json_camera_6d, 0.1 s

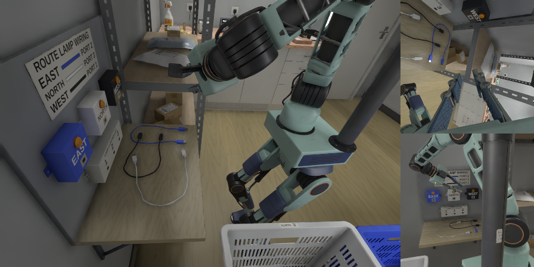R -26 -146 547, -33 -8 94, -40 -89 -22, 30. Base. Camera 1426, 7 -78 -62
{"arm": {"position": [-0.026, -0.146, 0.547], "rotation": [-0.854, 0.451, -0.259, -0.402, -0.888, -0.222], "gripper": 0.030}, "base": [0.000, 0.000, 0.000]}

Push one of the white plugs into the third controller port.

{"arm": {"position": [-0.055, -0.121, 0.545], "rotation": [-0.918, 0.229, -0.324, -0.208, -0.973, -0.097], "gripper": 0.030}, "base": [0.000, 0.000, 0.000]}
